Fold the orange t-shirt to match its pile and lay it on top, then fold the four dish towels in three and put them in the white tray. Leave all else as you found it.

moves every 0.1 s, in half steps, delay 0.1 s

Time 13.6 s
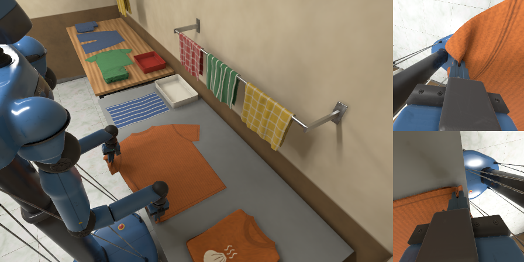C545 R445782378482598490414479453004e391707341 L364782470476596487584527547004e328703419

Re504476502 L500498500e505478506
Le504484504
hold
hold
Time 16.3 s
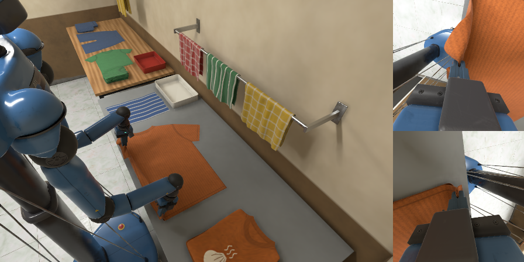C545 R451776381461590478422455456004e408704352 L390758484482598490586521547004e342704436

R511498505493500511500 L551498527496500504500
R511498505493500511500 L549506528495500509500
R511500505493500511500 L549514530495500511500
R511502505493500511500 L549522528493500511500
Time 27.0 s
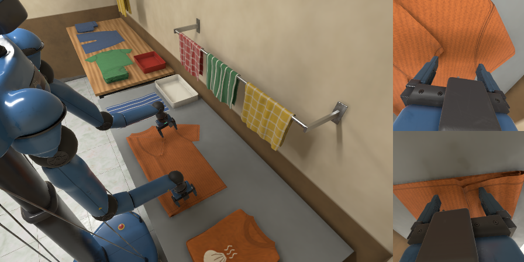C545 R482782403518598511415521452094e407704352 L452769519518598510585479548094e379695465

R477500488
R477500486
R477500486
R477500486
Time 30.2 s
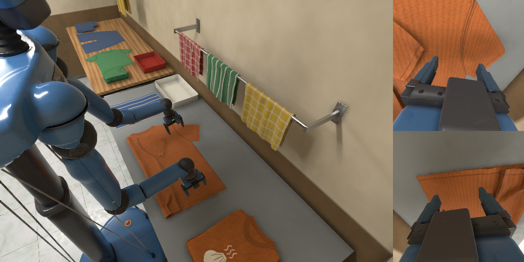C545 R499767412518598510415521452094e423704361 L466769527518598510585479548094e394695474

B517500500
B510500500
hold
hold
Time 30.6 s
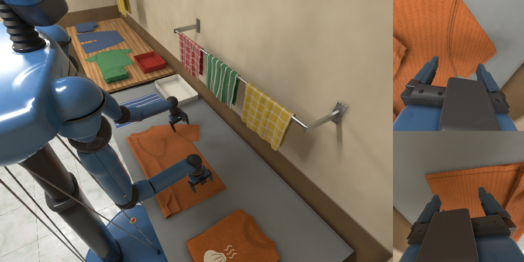C545 R505767415518598510415521452094e427704364 L472769531518598510585479548094e398695477

B500500500
hold
hold
R502500502e500512500 Le498512498
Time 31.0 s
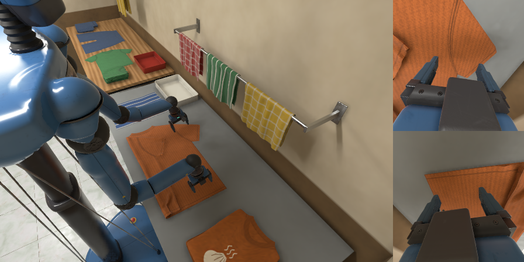C545 R504766415518598511415521452094e427704364 L471769530518598510585479548094e398695477

Re500518500 Le498520498
Re500522500 Le496524498
Re500522500 L498494500e498524498
Re500526500 L498496498e498528498
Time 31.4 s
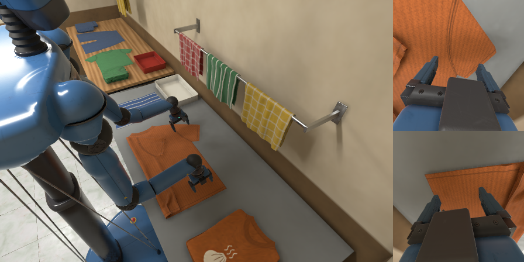C545 R504766415518598511415521452094e427708364 L471769531518598510585479548094e398700477

R500498500e502530502 Le498532498
Re502534502 Le498536498
Re504536502 Le500538500
Re504538504 Le500538500
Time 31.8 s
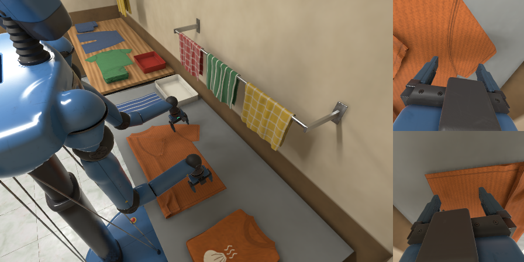C545 R504766415518598511415521452094e427716364 L471769531518598510585479548094e397708476

Re504538504 Le500538500
Re506538503 Le502538502
Re507538505 Le502538502
Re509538505 Le502538502
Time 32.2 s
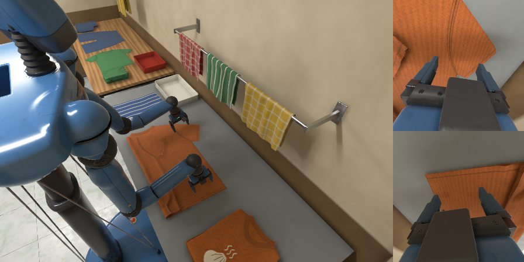C545 R504766415518598511415521452094e428724365 L471769531518598510585479548094e397716476

Re509538505 Le504538504
Re511538507 Le504536504
Re511538507 Le506536503
Re511538507 Le507536505
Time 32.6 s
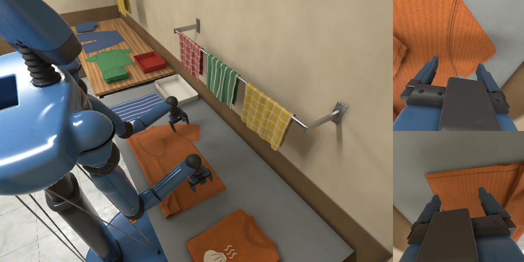C545 R504766415518598511415521452094e430733366 L471769531518598510585479548094e398725477

Re513538509 Le507536505
Re513538509 Le507536505
Re515538509 Le509534507
Re515538511 Le509534507
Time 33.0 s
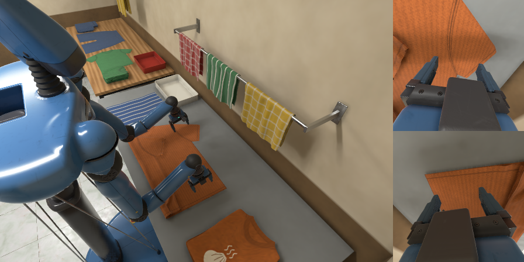C545 R504766415518598511415521452094e433742368 L471769530518598510585479548094e399733478

Re515536511 Le509532507
R500500500e513528509 L500500500e507526505
Re509520507 Le507518505
R500502500e507514505 Le504514504
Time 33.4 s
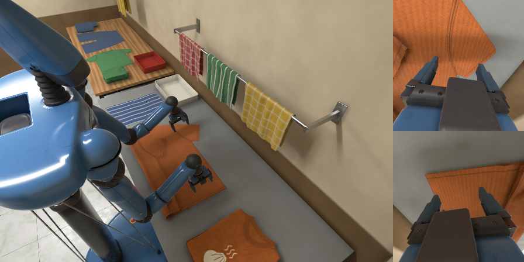C545 R504766415518598511415521452094e436748370 L471769531518598510585479548094e401739479

Re504512504
R500502500 L500502500
hold
hold
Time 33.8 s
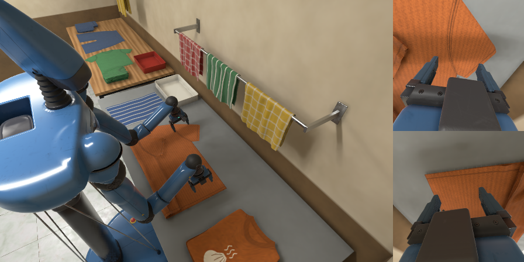C545 R504766415518598511415521452094e437750370 L471769531518598510585479548094e401740479

hold
R518506504500500500460 L515502509498500502460
R541512512498500502460 L532506519496500504460
R554518515496500504460 L544510524497500506460
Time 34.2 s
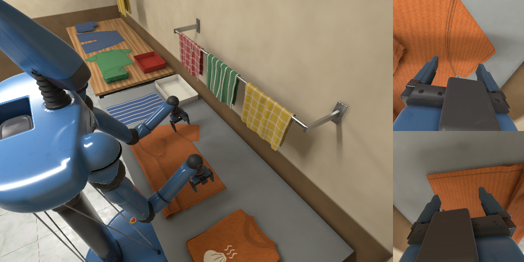C545 R508768416518598510415520452094e440749372 L474769533517598509586481548094e405737482

R558522519498500504500 L549516526497500508500
R554526517498500504500 L547518526495500509500
R549528513497500506471 L540520524495500509467
R541530512497500506500 L534524519495500509500
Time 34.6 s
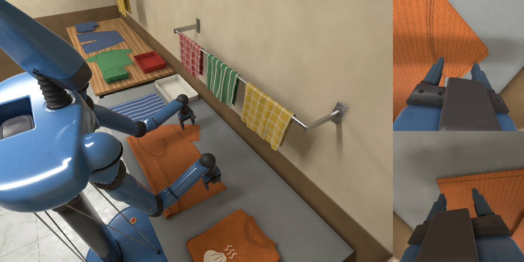C545 R521774420513599507414515452054e450745377 L485774538510599505587489549054e416728489

R531532511495500509500 L528528515495500509500
R523534508493500511500 L523532512497500508500
R518534504493500513500 L519534508497500508500
R512530501495500511500 L512532503497500506500
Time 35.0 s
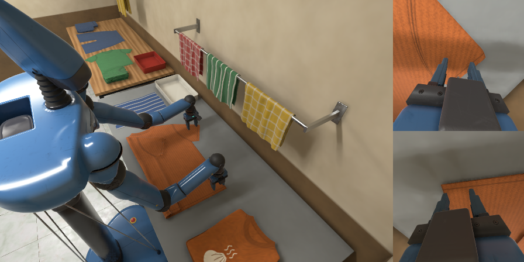C545 R527781422504600503413505451049e457742381 L490781541502600502587497549050e424717494

R506526501495500509500 L506526501496500504500
R502514500 L502516502
hold
hold
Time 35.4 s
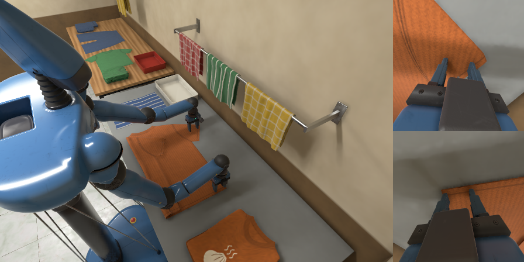C545 R528785422500600500413500451049e459741382 L492785542500600500587500549050e427713496

hold
R500500500
R500502500 L500502498
R500504500 L500506498
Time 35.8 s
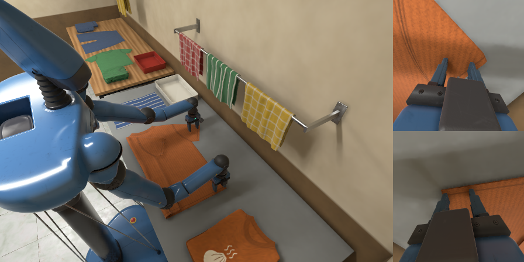C545 R528785422501600500413501451049e459741382 L491785541500600500587500549050e427713496

R498506500 L500506500
R498506500 L500506500
R500506500 L498506500
R500506500 L498508500
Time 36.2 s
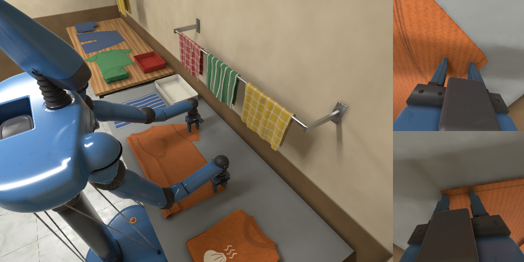C545 R528786422501600500413501451049e459741382 L491786541501600500587499549050e427712496

hold
hold
hold
R498506498500500502490 L498508498500500502490
R494506497500500500490 L494510497500500502490
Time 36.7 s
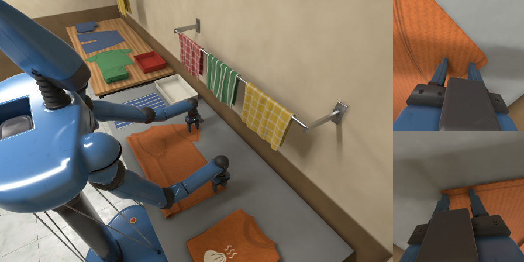C545 R527786422500600500413500451049e459741382 L491786541500600500587500549050e427712496

R491506495500500500490 L489510495500500500490
R489506493 L485508491
R487506493500500500490 L485508491498500502490
R489506495500500500490 L487510493498500502490
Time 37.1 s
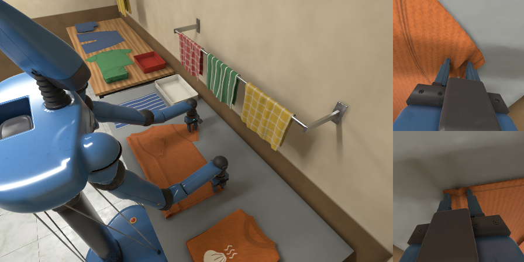C545 R525786420501600500413501451037e457742381 L489786540500600500587500549036e425716494

R489506495500500500490 L489510495500500500490
R489506495500500500490 L487508493500500500490
R491506495500500502490 L489508493498500502490
R496504498500500502490 L494508497498500502490
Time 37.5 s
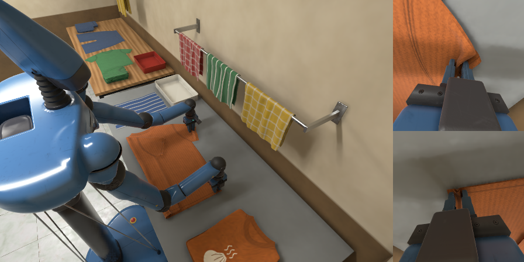C545 R523786419501600501413501451017e456743380 L487786539500600500587500549016e423719493

R500504500500500500491 L498508498500500502492
R500506500500500500495 L498510500500500500495
hold
hold
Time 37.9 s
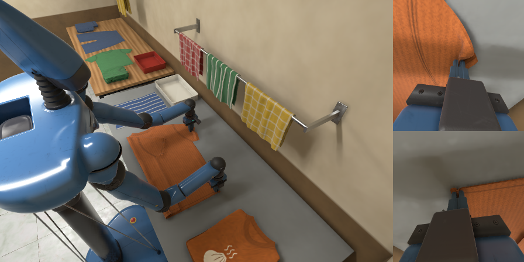C545 R523786419501600501413501451004e455743380 L487786539501600500587499549004e422720493

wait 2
R500506500498500500490
R500504500500500500500 L498506498
R498500498502500498500 L496496496502500498500
R496494496503500494500 L491486495503500494500
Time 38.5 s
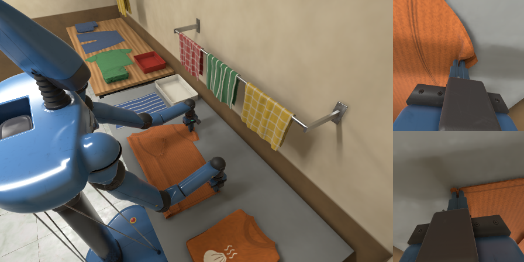C545 R523786419501600501413501451004e455743379 L487786539501600500587499549004e421722492

R494488497505500489500 L489476495505502491500
R491486495505500489500 L485470493507502489500
R491486495505500489500 L483468492507500489500
R494486497507500487500 L483466490507500489500
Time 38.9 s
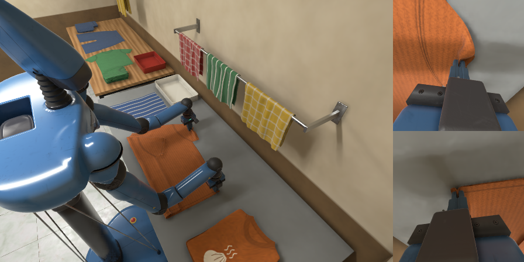C545 R522783419508600504413509451004e450746377 L484780538508600505587490548003e414729487

R491486495507500487500 L481464488507500487500
R491486495509500487500 L477462486507500487500
R489486495509500485500 L470460485507500487500
R487486493509500485500 L468460483509500485500
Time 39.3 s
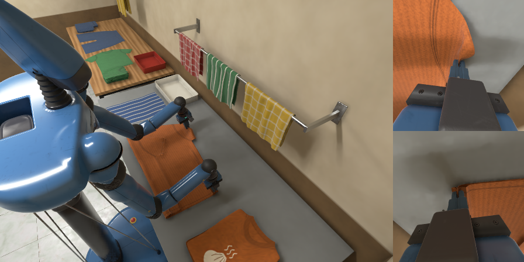C545 R520780418518598510415521452004e443748373 L480772535518598510586479547003e406737482

R487486493508500483500 L466464481509500485500
R489488491508500483500 L462468479507500485500
R487490491509500485500 L456474476507500487500
R485490491509500487500 L451476472507500489500
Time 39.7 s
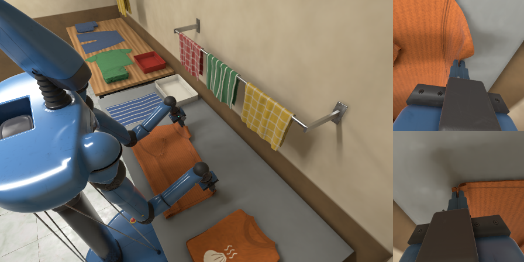C545 R517777416530594516418534454004e434750367 L471764530529594516583467545003e395743475

R485492491507500487500 L447478471507500489500
R485494491507500485500 L445482469505500489500
R483494492509500485500 L445488469505500489500
R483496490509500485500 L445494469507500489500
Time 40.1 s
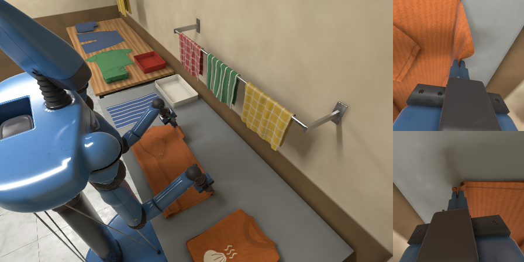C545 R514776414539589522422545456004e425751362 L459760524537591521579457544003e383748467

R483498490507500485500 L445502469505500489500
R483502490507500487500 L445510469505498491500
R483504492507500487500 L447520469505500491500
R485506491507500487500 L449526471503500492500
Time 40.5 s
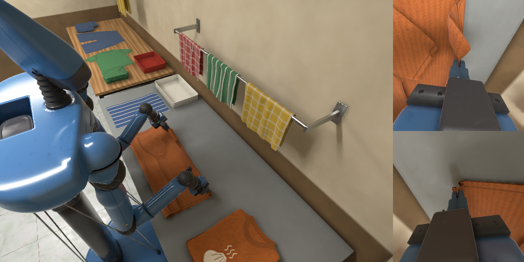C545 R510776412548583527427555459004e415751356 L447761517544586525576450542003e368751454

R485506491507500489500 L451530472503500492500
R485508491507500489500 L455530474505500493500
R485508491505500489500 L460530478505500493500
R485506491505500489500 L466530479
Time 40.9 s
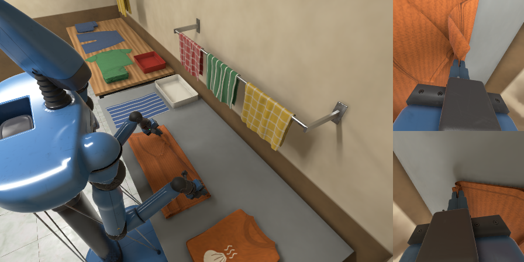C545 R507777410555577531432563462004e407749351 L436767511549583528572444540003e355749441

R487508493505500491500 L468530483502500496500
R487510493505500493500 L472532485502500496500
R489510493503500494500 L475532486502498496500
R489508495503500494500 L479530488502500498500
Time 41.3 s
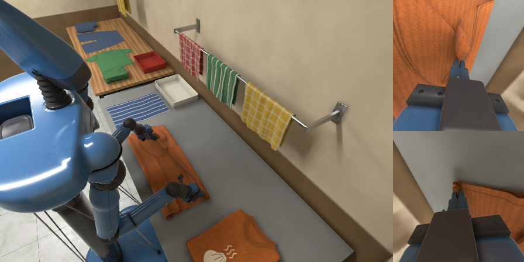C545 R504779408560573533436569465004e400747347 L430774507552581529571441539003e347746431

R491508495503500494500 L481526490502500498500
R494506497 L487518493
R498502498502500498500
hold
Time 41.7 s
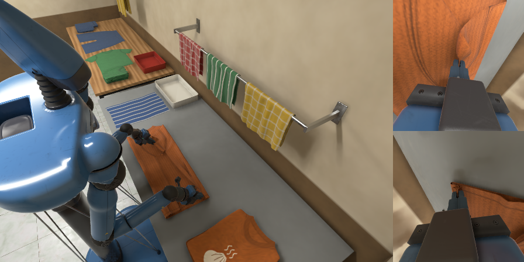C545 R502781408562570535439571466004e397746345 L426779505553580530570439539003e345745427

R500500500
hold
hold
hold
R500500500 L500500500
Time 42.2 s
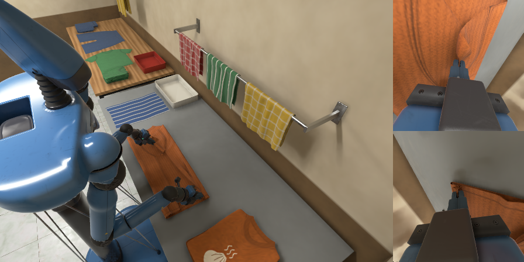C545 R502781407563570535439572466004e397746345 L426779505553580530570440539003e345745427

hold
Re500494500 Le498492498
hold
hold
hold
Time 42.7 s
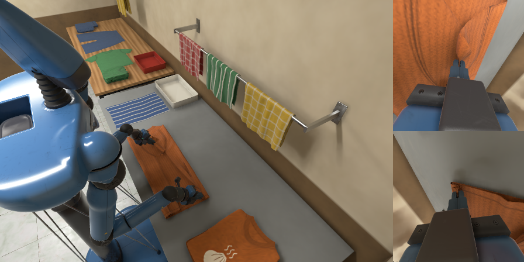C545 R502781408563570535439572466004e397745345 L426779505553580530570440539003e345744427

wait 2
R500498500495500509540 L500498500497500506540
R500496500490500517540 L500496500493500515540
R502492500488500521540 L502496500490500519540
R500492500486500525540 L500496502486500523540
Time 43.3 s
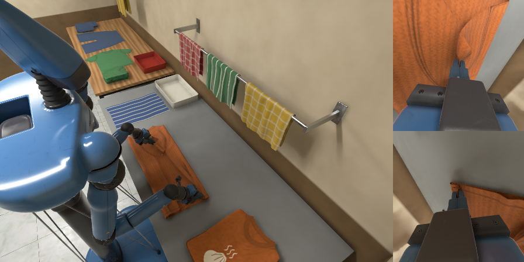C545 R502780407556577531433564463004e403747349 L426779505547584527574446541005e348746432

R500492500485500528540 L500494500484500526540
R500492500483500530540 L500492500484500526534
R498490498483500530530 L500492500484500526500
R498490498485500528500 L500492500486500523500
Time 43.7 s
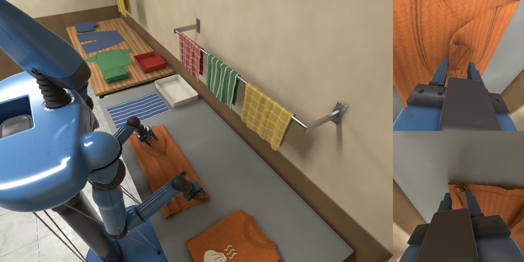C545 R502778407538590521421544456044e416750357 L426777505530594517582466546060e357749444

R498490498486500523500 L500492500488502521500
R498492498488500519500 L498494498490500517500
L498496498495500509500
hold
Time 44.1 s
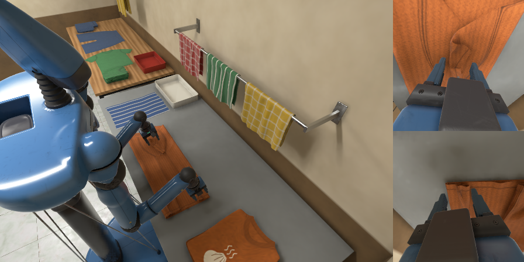C545 R502777407523596512416526453060e424750362 L426776505516598509586482548060e363750450

hold
hold
hold
hold
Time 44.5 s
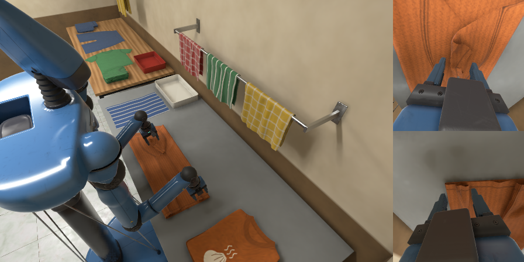C545 R501777407523597512416526453060e424750362 L426776505516598508586482548060e363750450

hold
R500500500e500492500 L500500500e498492498
Re498486498 Le496486496
Re496482496 L500502500e495482494
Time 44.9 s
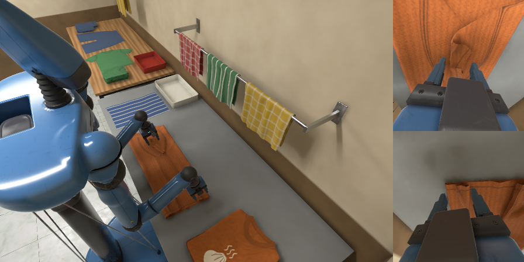C545 R502777407523597512416526453060e424749362 L426776505516598508586482548060e363749450

Re494478497 L500502500e493478495
R500502500e493474495 Le493472493
Re491470495 Le491468493
Re491466495 Le491466493
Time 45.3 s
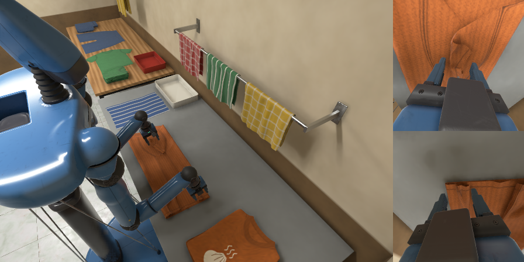C545 R502777407523597512416526453060e422743361 L426776505516598508586482548060e361743448

Re491462495 Le491462493
Re491460495 Le491460493
Re494460497 Le493460493
Re494460497 Le493460495
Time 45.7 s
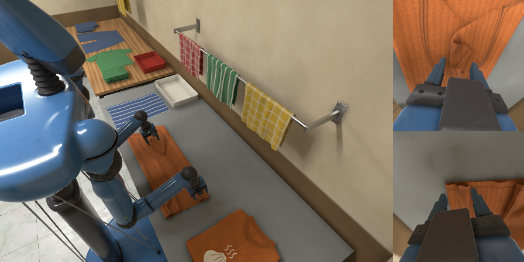C545 R502777407523597512416526453060e421735360 L426776505515598508586482548060e360734447

Re496460496 Le495460494
Re496460498 Le496460496
Re498460498 Le496460496
Re498460498 Le498460498
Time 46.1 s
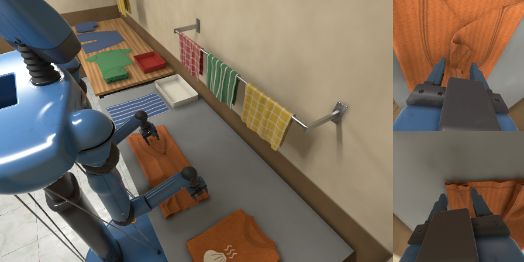C545 R501777407523597512416526453060e420726359 L426776505516598508586482548060e359725446

Re500460500 Le498460498
Re500460500 Le498460498
R500498500e502460500 Le500460500
Re502464502 Le500464500
